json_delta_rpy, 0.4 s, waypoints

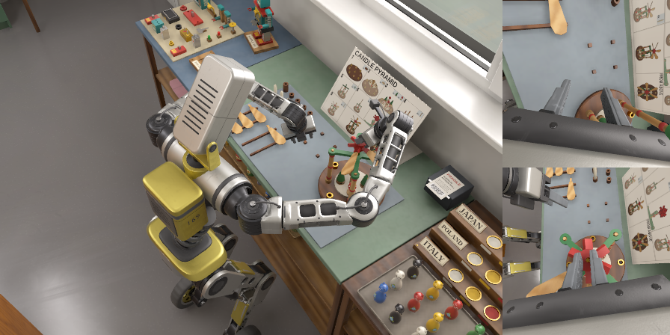R 535 -209 285, 2 58 -82, 100 -4 0, 13. L 473 -5 177, 38 13 -92, 80 -54 25, 52. Base. Camera -423 -808 1508, 39 49 -78, 75 -66 -4

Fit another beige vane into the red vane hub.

{"right": {"position": {"x": 0.4, "y": 0.1, "z": -2.8}, "rotation": {"roll": -0.2, "pitch": 0.1, "yaw": 0.0}}, "left": {"position": {"x": 16.7, "y": 84.8, "z": -51.4}, "rotation": {"roll": 6.5, "pitch": 4.6, "yaw": 12.3}}}
